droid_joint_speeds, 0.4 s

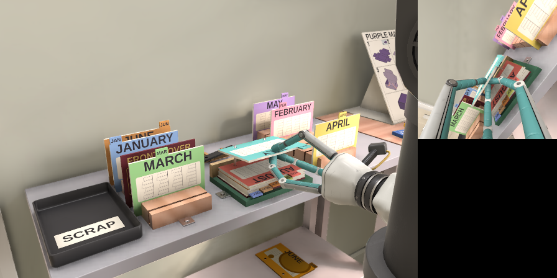R joints -36 -8 13 103 139 -25 39, 409 -190 862, 100 1 -6, -6 1 -100, 0, tips 0 -8 199, 4 3 198, -4 3 199. Torso joints 533. Base. Camera -93 255 1144, 81 -47 -35, -51 -86 -2

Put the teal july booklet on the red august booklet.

[-0.02, 0.20, -0.19, 0.09, -0.05, 0.42, 0.14, 0.88, 0.000, 0.000, 0.000, 0.000, 0.000, 0.000, 0.000, 0.000, 0.000, 0.000, 0.000, 0.000, 0.000]
